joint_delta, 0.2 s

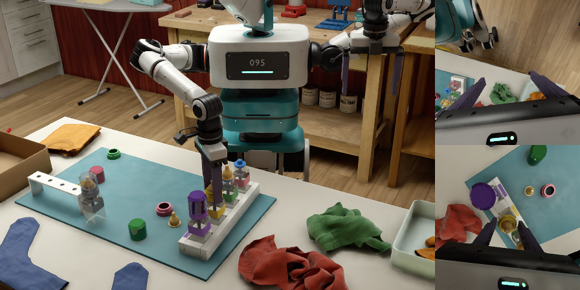R joints 112 16 -119 71 -62 76 109, 550 -105 135, 0 0 -100, -88 -47 0, 60. L joints 6 120 28 118 -47 101 -141, 288 333 331, 0 0 -100, 0 100 0, 128. Torso joints 329. Base. Camera 1699 81 916, -87 -13 -48, -12 99 -5

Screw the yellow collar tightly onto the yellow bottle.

R481510535500469519234500 B500500500
